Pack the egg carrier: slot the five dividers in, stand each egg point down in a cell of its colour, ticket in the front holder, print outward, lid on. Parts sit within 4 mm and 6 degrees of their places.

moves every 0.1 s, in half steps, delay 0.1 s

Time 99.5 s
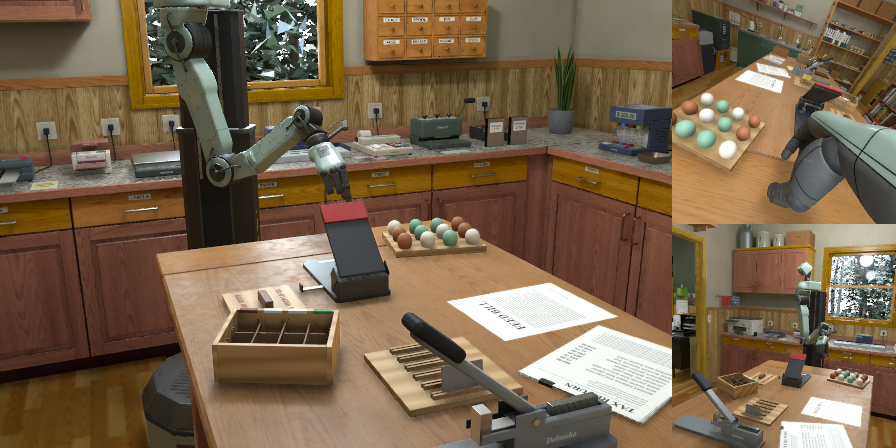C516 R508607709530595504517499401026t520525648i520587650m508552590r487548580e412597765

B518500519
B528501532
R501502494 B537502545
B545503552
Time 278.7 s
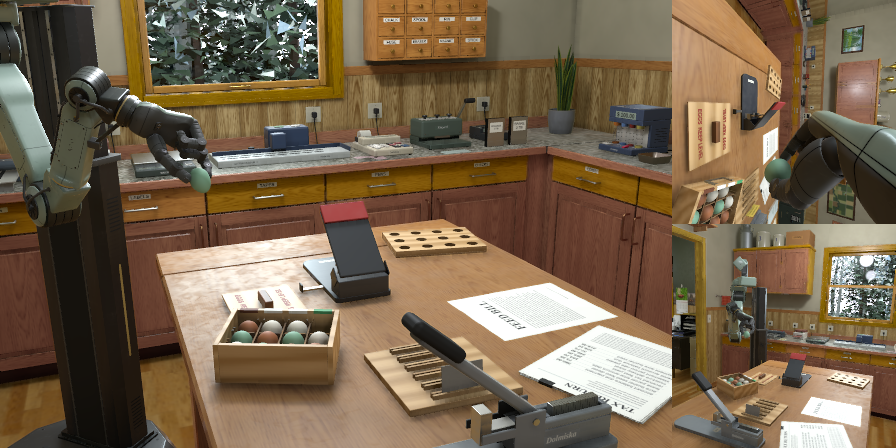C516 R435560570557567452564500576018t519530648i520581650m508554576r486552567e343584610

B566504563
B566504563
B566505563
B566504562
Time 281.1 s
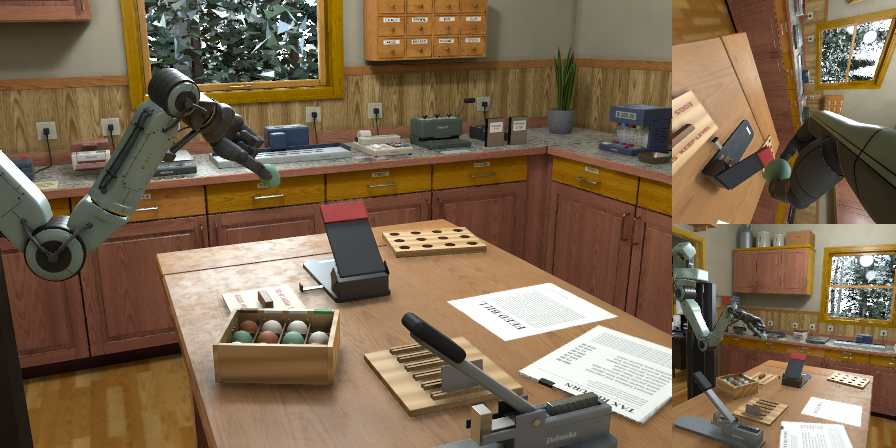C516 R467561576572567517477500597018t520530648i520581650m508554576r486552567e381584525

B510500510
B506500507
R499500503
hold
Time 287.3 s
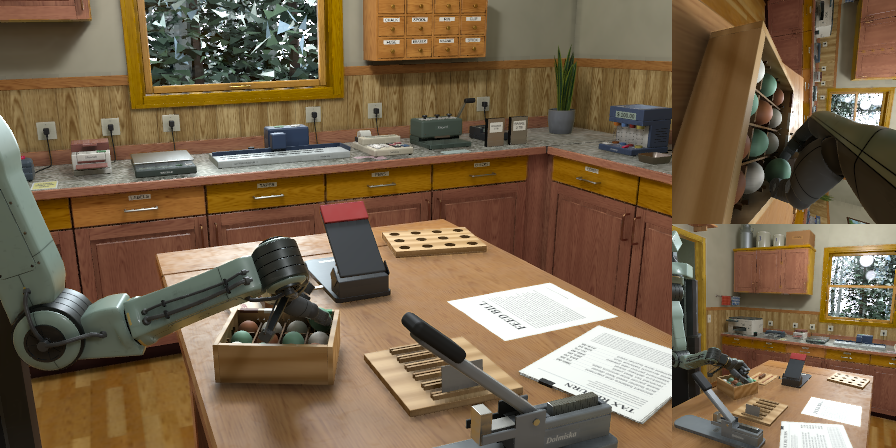C516 R493620529556566549434500575018t519531648i521581650m508554576r486552567e400598471

Rt500499500i500501500
R500500500
Ri500501500
Rt500499500
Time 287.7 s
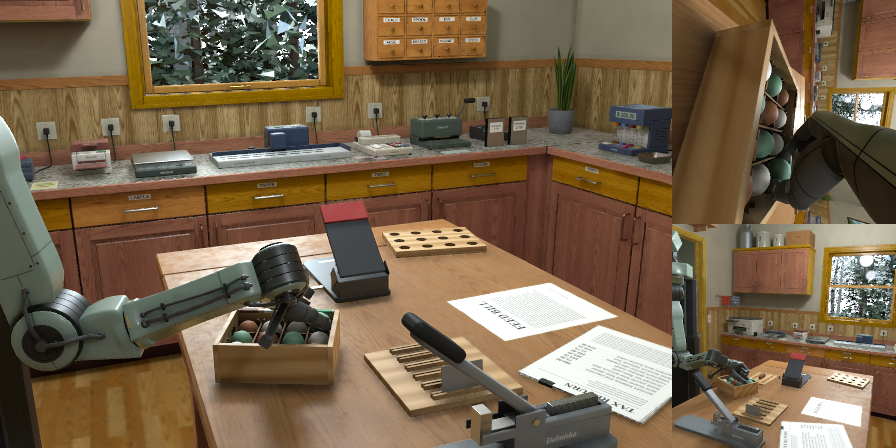C516 R493622529556567549434500575020t519529648i521583650m508554576r486552567e400598471

Rt500498500i500502500
Rt500498500
R500498500t500499500m500500501r500500501
R500486500i500502500
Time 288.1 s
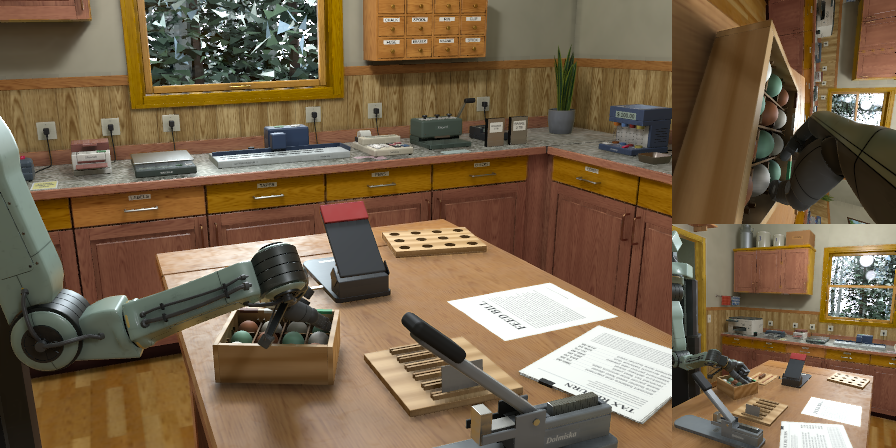C516 R493622529556567549434500575022t519528648i521584650m508554576r486552567e400598471

R500476500t500499500i500502500
R500482500
Rm500499503r500499502
Ri499500500m500499506r500498505
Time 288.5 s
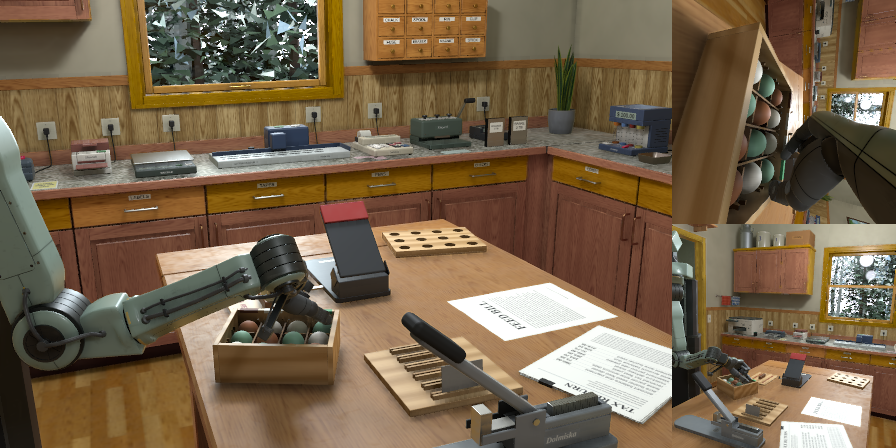C516 R493618529556567549434500576023t519528648i521586650m508554577r486552568e400598471

Rm500500507r500499506
R500496500498500501500m500500507r500499507
R501478502494510509500m500500503r500499506
R502458503487520516500i500499500m500500503r500498505
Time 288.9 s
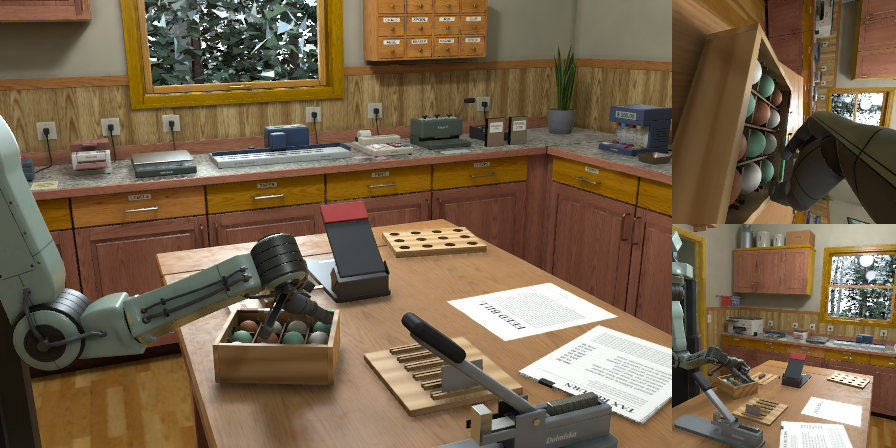C516 R493618529556567549434500575023t519527648i520586650m508553584r486550575e401598471

R503454508483528524500m500500503
R503456512480534531500
R507458514482536534500m500500502
R511460516484536537500m500500502
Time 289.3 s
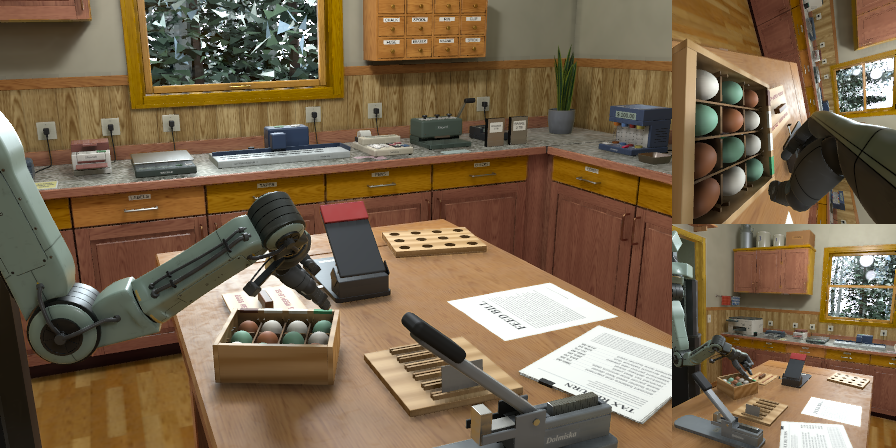C516 R493609529551581528451500587023t519527648i520586650m508553588r486548580e406596474

R516466520487536538500
R521472527489536537500
R524484532492536537500
R524496532494536538500
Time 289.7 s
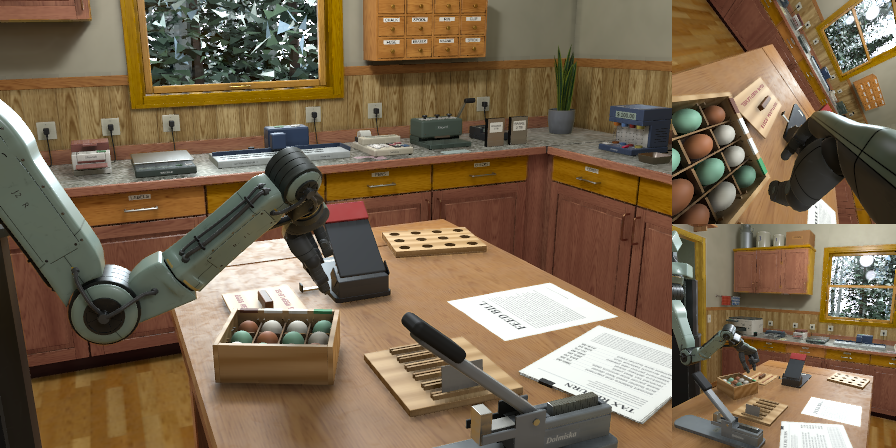C516 R496602533531595507477500597023t519527648i520585650m508553589r486548580e419591480

R523508530497536538500
R521514524500534536500
R512510514502522521500
hold
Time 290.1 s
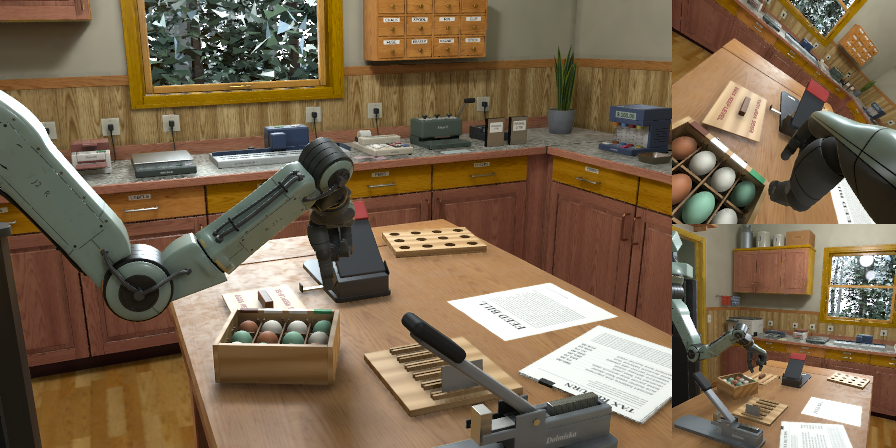C516 R500604539503600500504500600023t519527648i520585650m508553589r486548580e429585485

hold
R499500498
Rt501500501i500501500
Rt518508501i500513500m499499505r500500502
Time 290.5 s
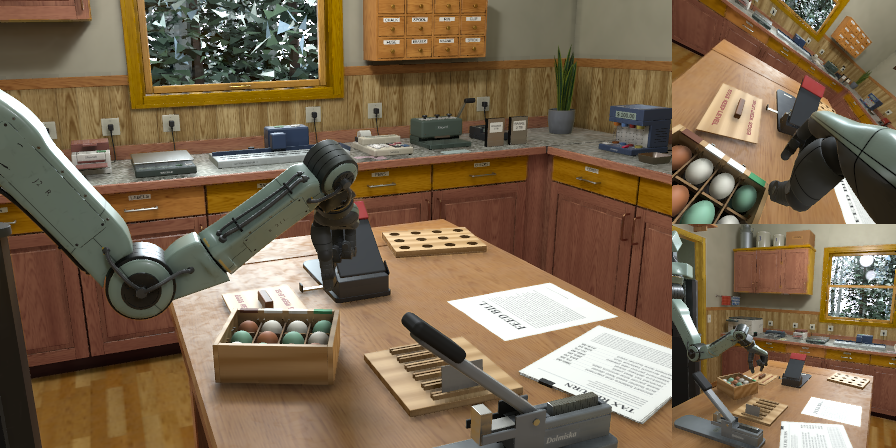C516 R500604540500600500507500600023t519527648i520585650m508553589r486548580e429585485

Rt547529492i499542495m498511536r500499518
Rt560553474i505565482m495562560r496530556
Rt544569454i511563473m497615537r492592555
Rt503572446i512539477m500613498r492617521
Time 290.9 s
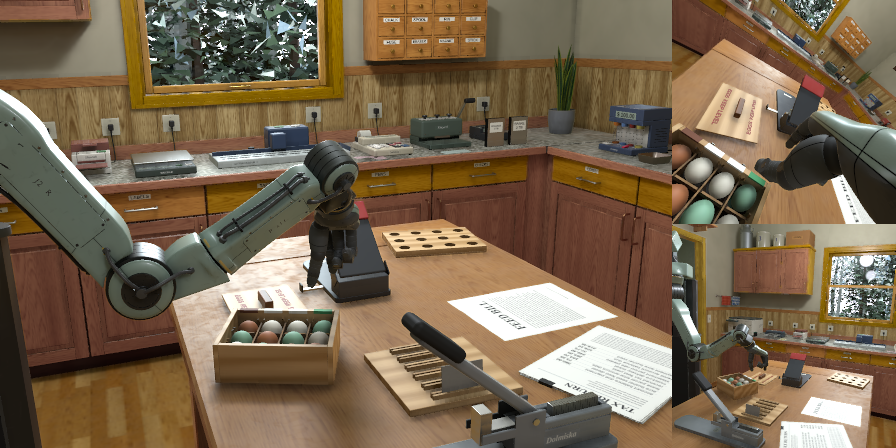C516 R500604540501600500507500600024t565553642i520626646m506565629r486548604e429585485

Rt485549461i510518486r495596480
Rt488522481i505509492m502521485r500534483
Rt496502499i498492507m500500499r500506494
Rt499483511i490456528m499456521r501471517
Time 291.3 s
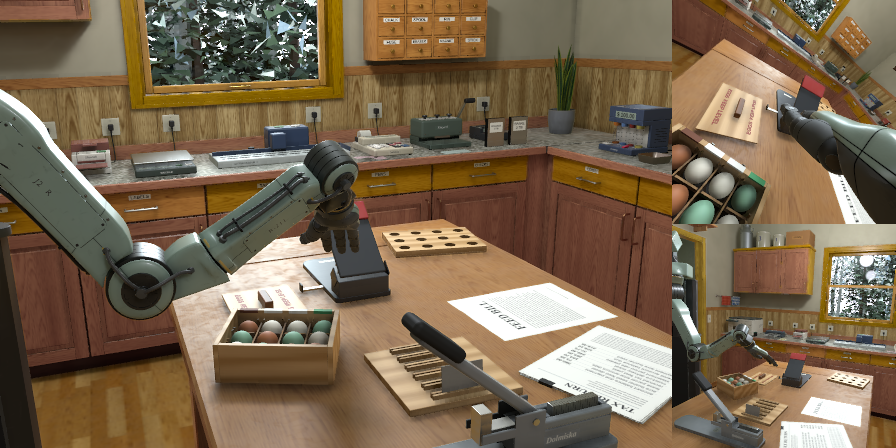C516 R500604540501600500507500600030t572623588i534667621m506677628r478669623e429585485

Rt489466517i489417532m500398507r504420514
Rt474451512i494407517m502389465r508390475
Rt462450498i499436502m503424445r507414444
Rt470463495i501472496m502474459r505463444
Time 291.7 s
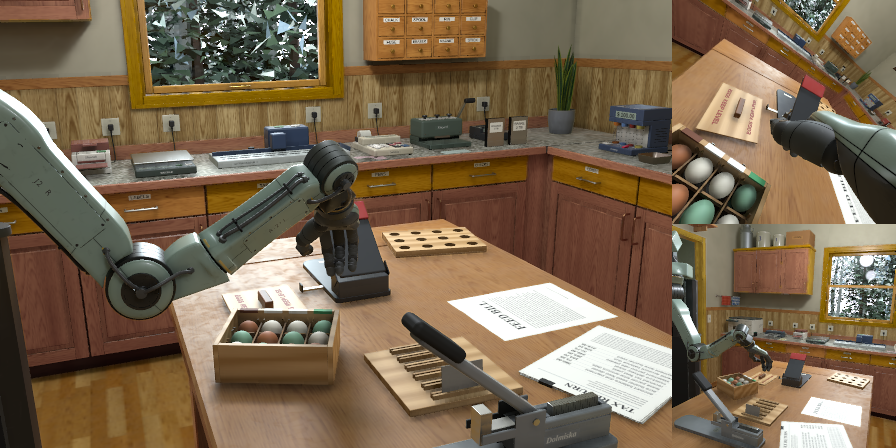C516 R500604540501600500507500600000t559592605i522591654m506578636r482585637e429585485

Rt483481495
Rt490493494i501496499m500499493r500500491
R501500497501500502500t496499496i500495499m500500495
R500506483512504504500t498499497m500500496
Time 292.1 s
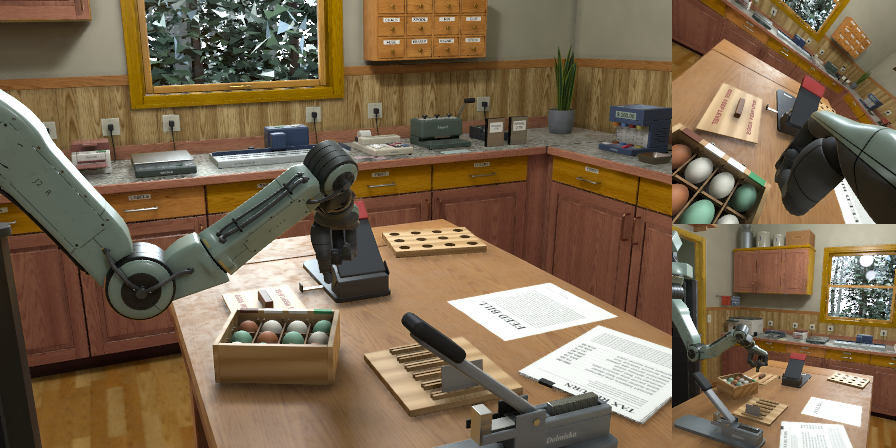C516 R500604540501600500507500600000t529554601i523561650m508552594r487548581e429585485

R501516466523510506500t499500498i500498499r500500499
R501528463531512506500
R502534472532512505500
R500538483531512506500i500498500
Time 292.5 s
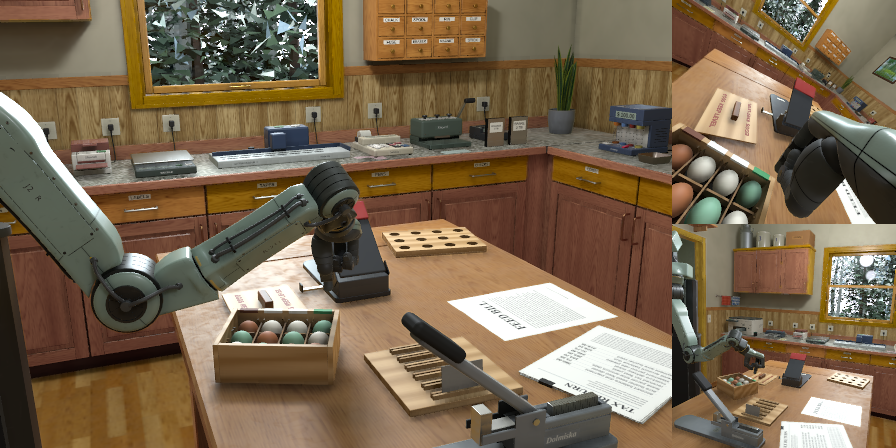C516 R500607535498599515513485598000t527553597i523558649m508552590r487548580e425588479

R499538491527510504500
R499524496516508501500
Ri500501500
hold
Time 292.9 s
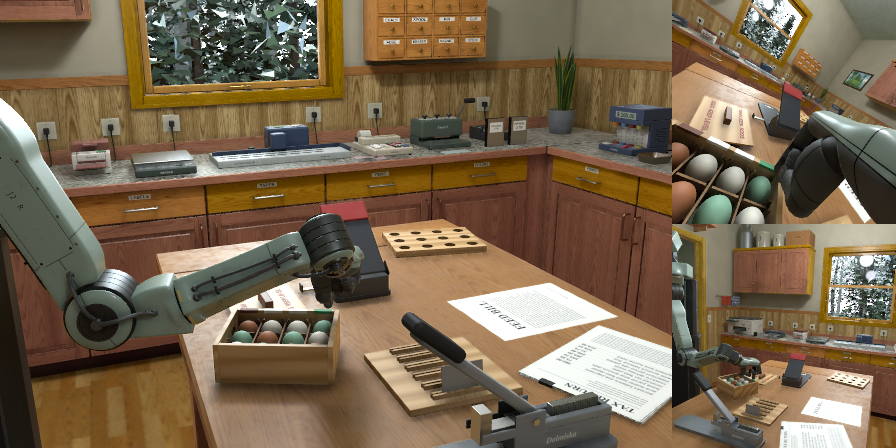C516 R500614533497594534521468592000t527553597i523556648m508552590r487548580e418592474

R501500502
R501502502
R501514502500498500500
R498524501501498502500
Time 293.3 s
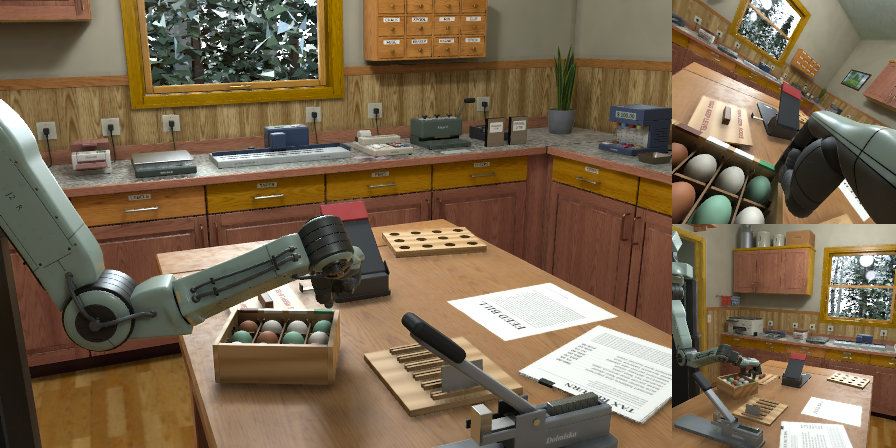C516 R500615533497594534521468592000t527553597i523558649m508552590r487548580e418592474

R498530501
R500528500
R498518497
R495506496i499504502
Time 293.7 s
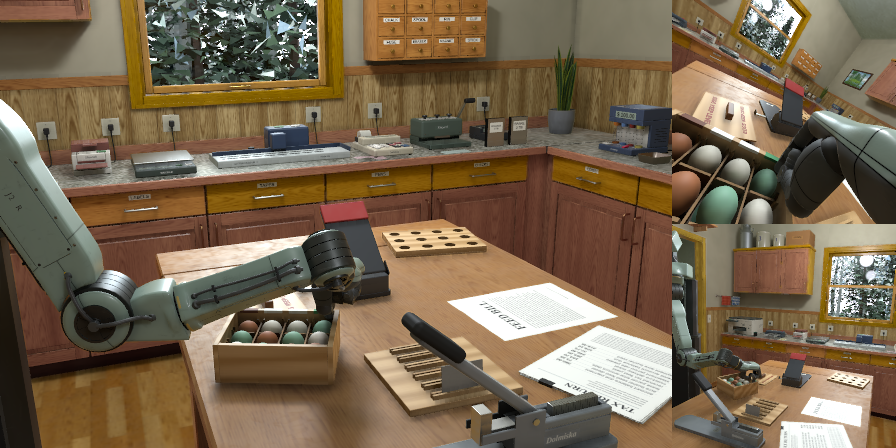C516 R500620533496594534520467592000t527553597i523557648m508552590r487548580e418592474

R494500495
R493500493
R494500495i500499500
R495500496i500497499
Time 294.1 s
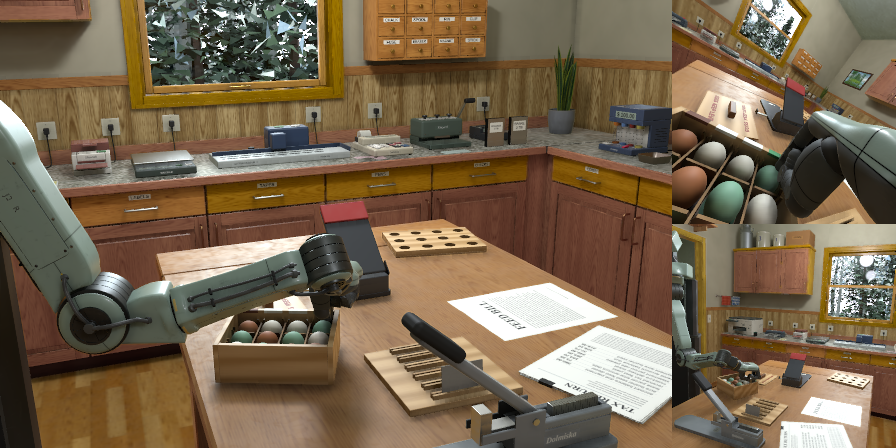C516 R499621532496594534520467592000t527553597i522562650m508552590r487548580e416593473

R496500498
Ri501494498
R500496500
R501492502
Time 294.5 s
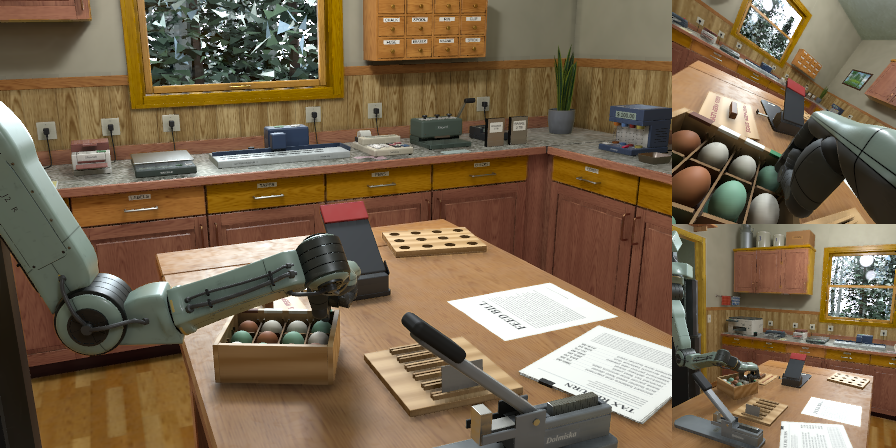C516 R498621532496594534521467592000t527553597i523558649m508552590r487548580e416593473

hold
R500496500i500501500
R500498500
Ri500502501
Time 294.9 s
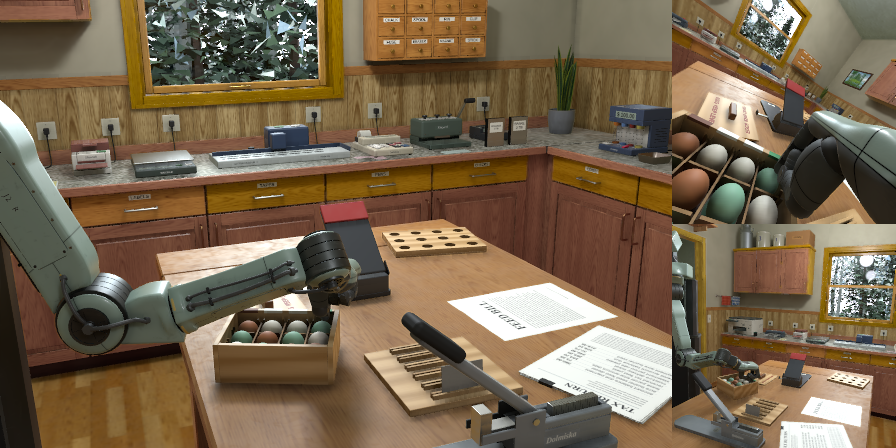C516 R498620532496594534521468592000t527552597i523556648m508552590r487548580e416593473

R497498499
R483494492
R465492485
R464498483
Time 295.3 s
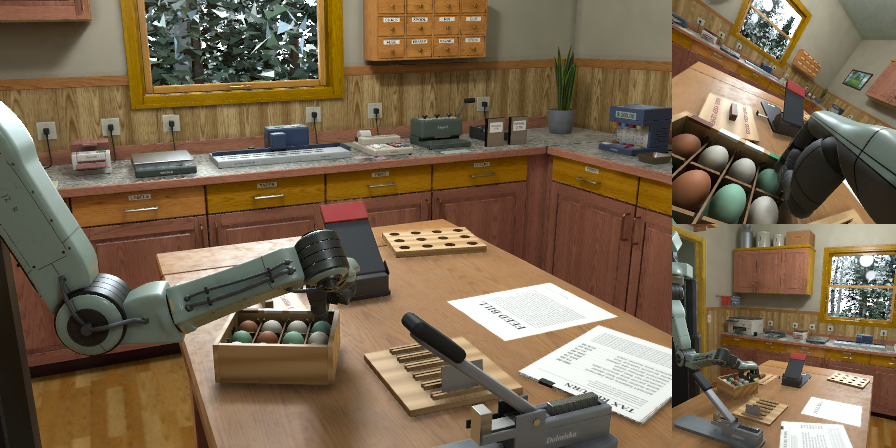C516 R497619531496594534520468592000t527553597i524557649m508552590r487548580e415593473

R471508486
R483518492
R494522499
R497516502
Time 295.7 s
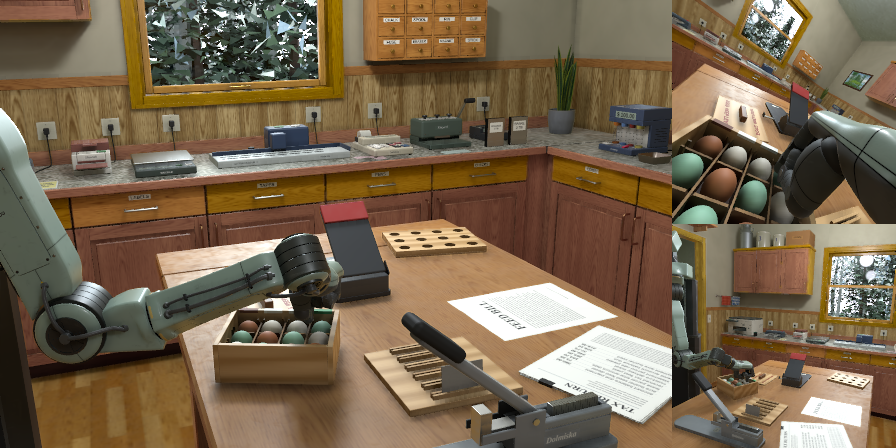C516 R491620528496594534521467592000t527553597i524558649m508552590r487548580e408596472

R495506503
R492500503
R492498503
hold
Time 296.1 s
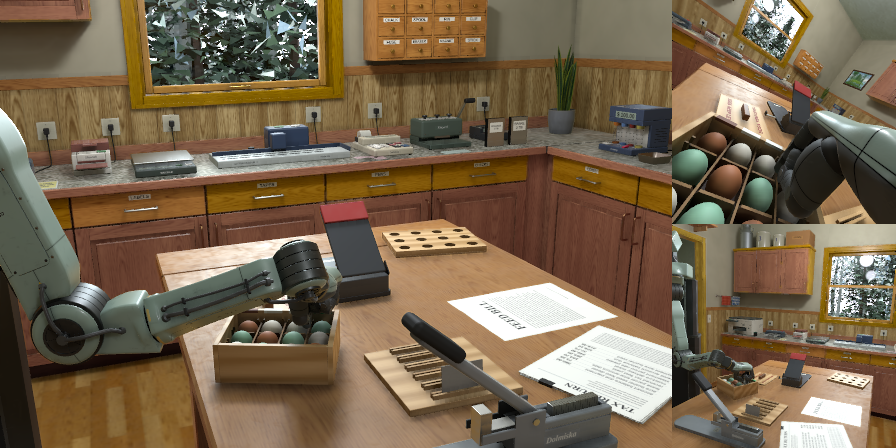C516 R490622529496594534520467592000t527553597i523558649m508552590r487548580e407596472

hold
R503498498
R506492498i499500500
hold
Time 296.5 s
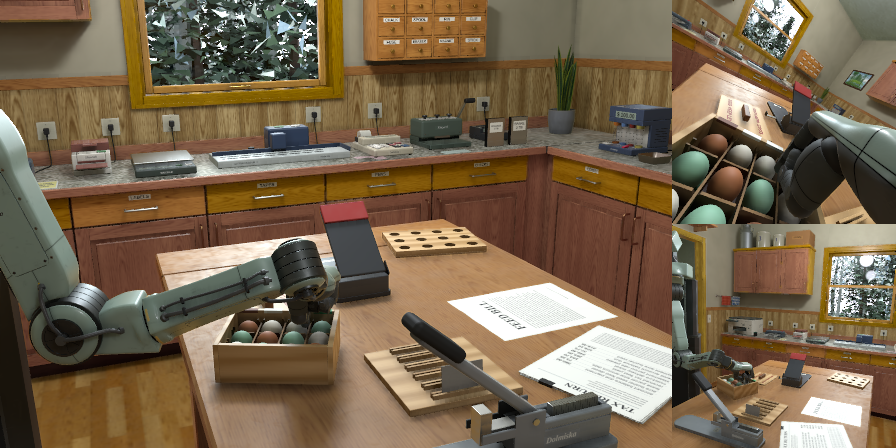C516 R489622529496594534520468592000t527553597i523558649m508552590r487548580e407596472

hold
hold
R500488486
R500480468
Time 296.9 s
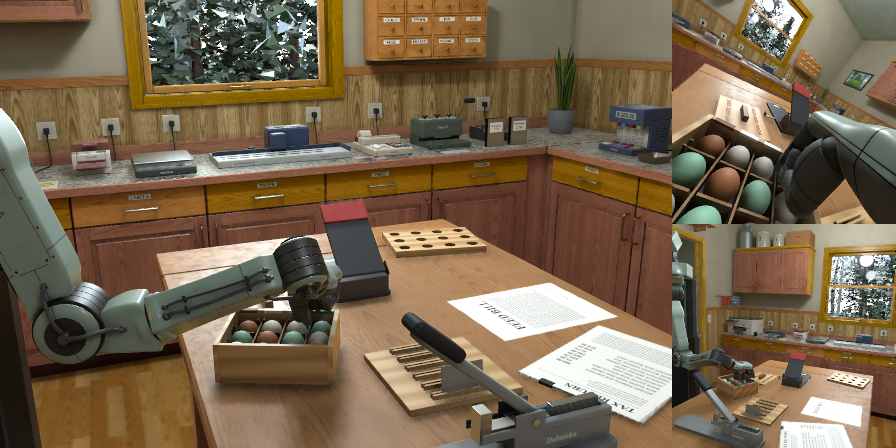C516 R490621529496594534520468592000t527553597i523558649m508552590r487548580e408596472

R502484446
R503496430
R503504437
R500510454
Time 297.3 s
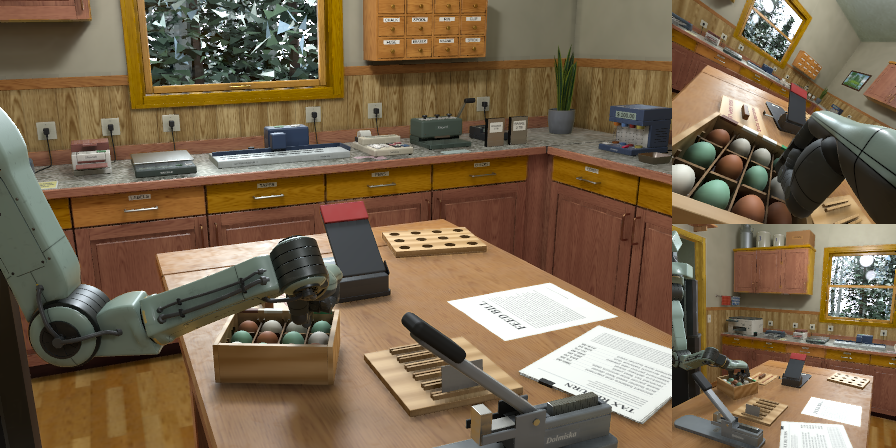C516 R490618518496594534520467592000t527553597i523558649m508552590r487548580e408596469

R500518476
R500522493
R503514498
R504504495
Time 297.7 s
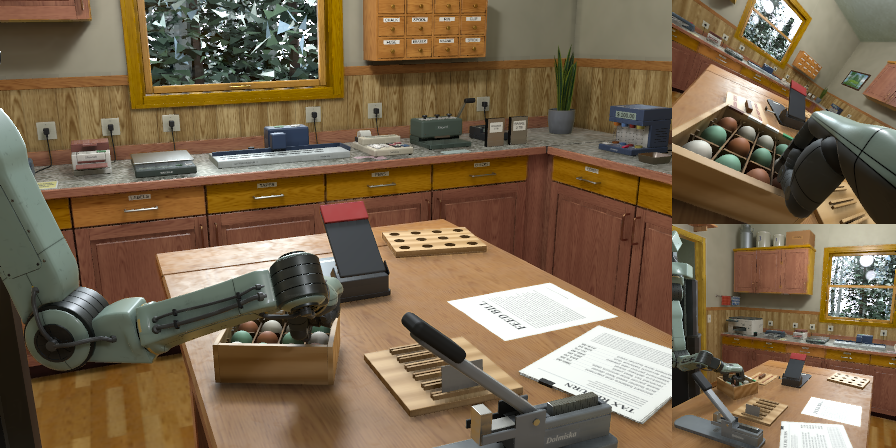C516 R490622512496594534520467592000t527553597i523558649m508552590r487548580e408596467

R507500493
R505500494
R505500494i500499500
R505502494
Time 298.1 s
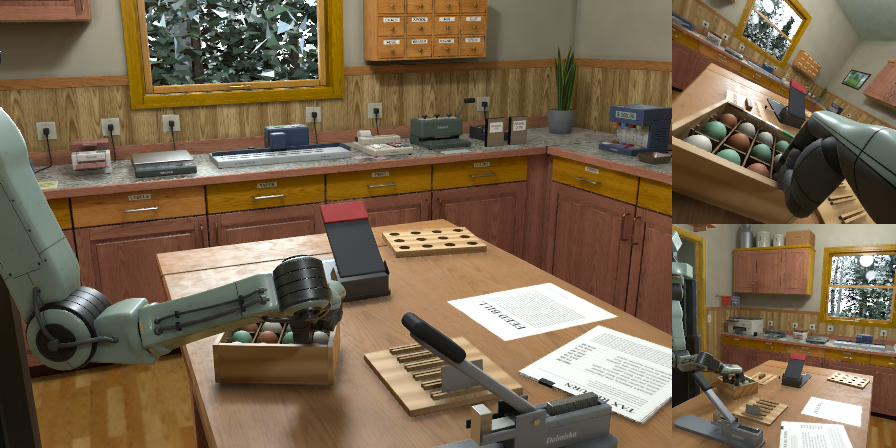C516 R492622511496594534520467592000t527553597i523558649m508552590r487548580e409595467

R505502497
hold
R501498502i500497499
R498494504
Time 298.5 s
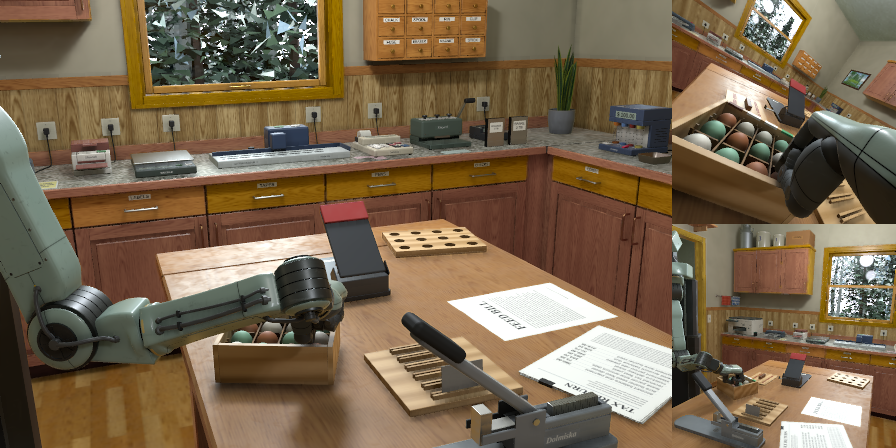C516 R492622510496594534520467592000t527553597i523559649m508552590r487548580e410595467

R497494502
Ri500499500
Ri500501500
hold
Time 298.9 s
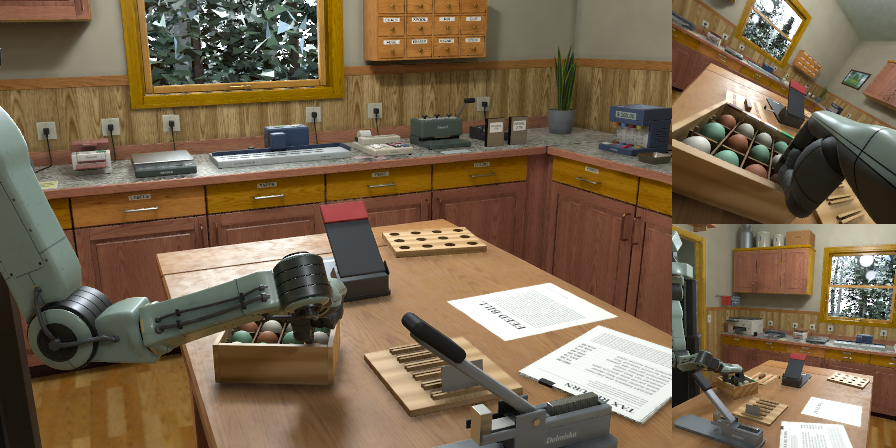C516 R492621510496594534521468592000t527553597i523557649m508552590r487548580e409595467

R500498500
R494490492
R490482482
R484488472
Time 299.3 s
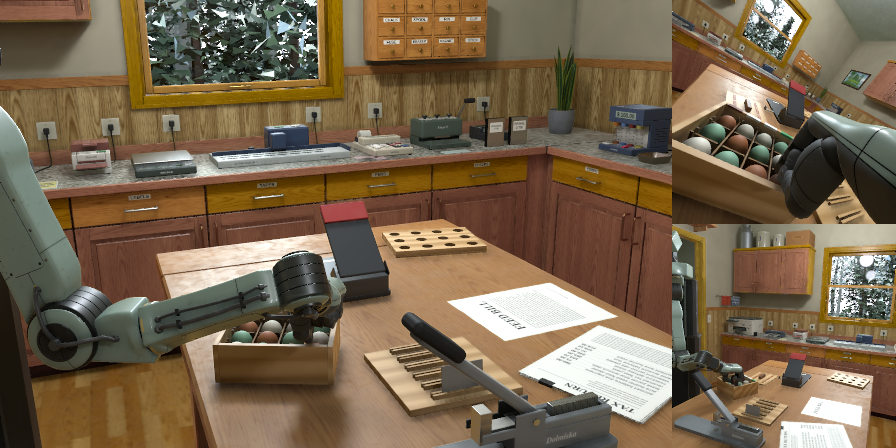C516 R491620509496594534520468592000t527552597i523557649m508552590r487548580e409595466

R481500469
R488514479
R495520493
R497514502
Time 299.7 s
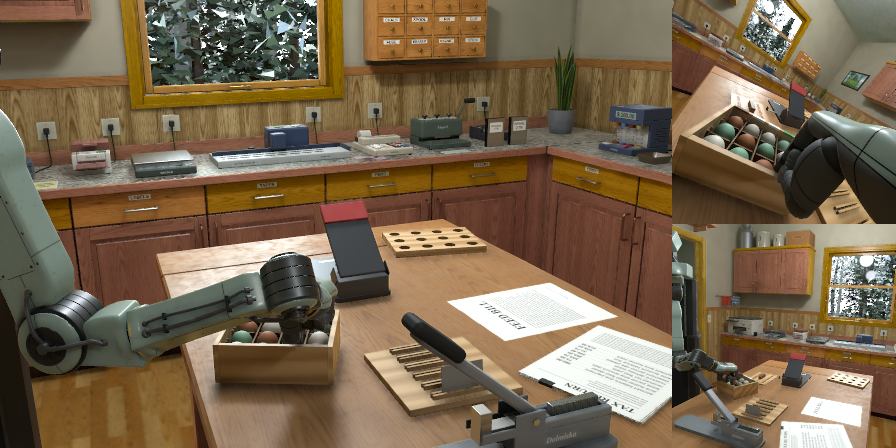C516 R488620504496594534521467592000t527552597i523557649m508552590r487548580e406596465

R496504505i499502501
R493500505
R492500506
R490502507
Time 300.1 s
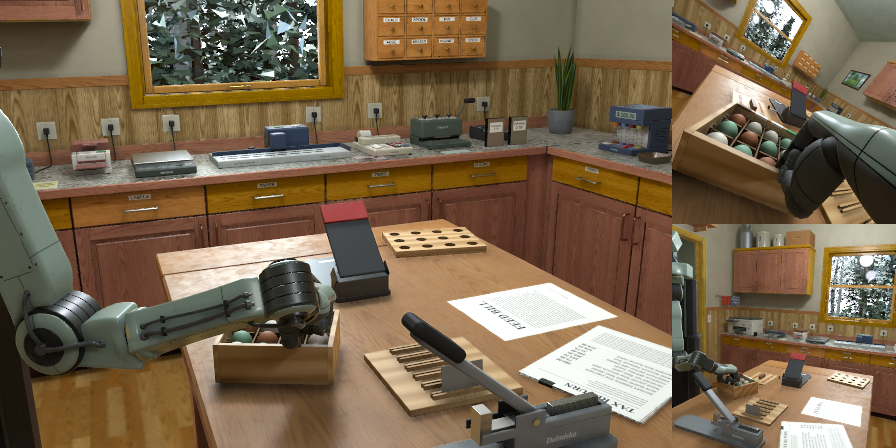C516 R487621505496594534520467592000t527553597i523557649m508552590r487548580e405596466

R492502506i500501500
R493504505
R497504502
R500498500i500502501
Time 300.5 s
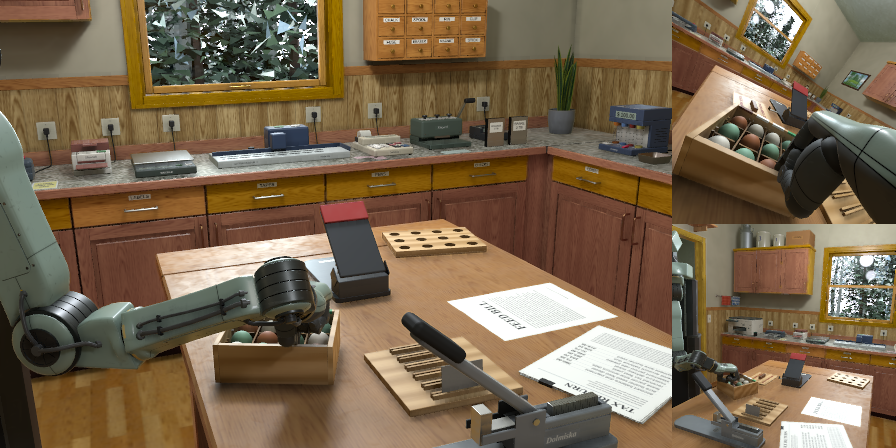C516 R486621506496594534521467592000t527553597i523557649m508552590r487548580e404597466

R502494499
R502494499
Ri499500500
Ri500499500
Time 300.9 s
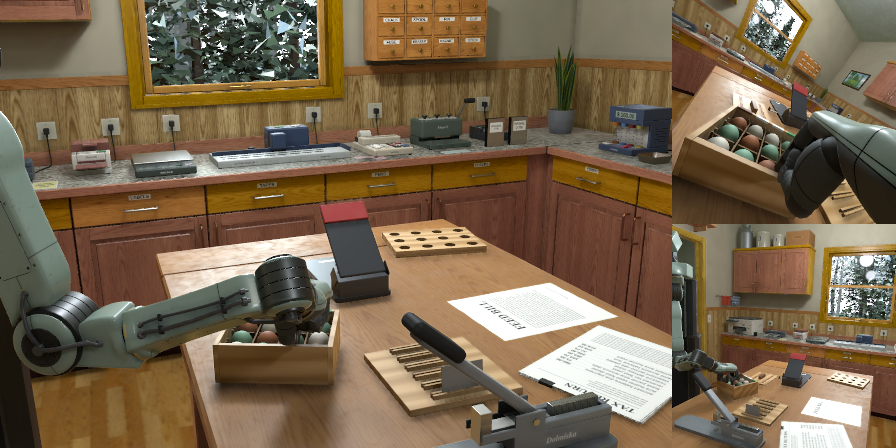C516 R486620506496594534520468592000t527553597i523559649m508552590r487548580e404597466

hold
R497498502
R477492509
R452488518
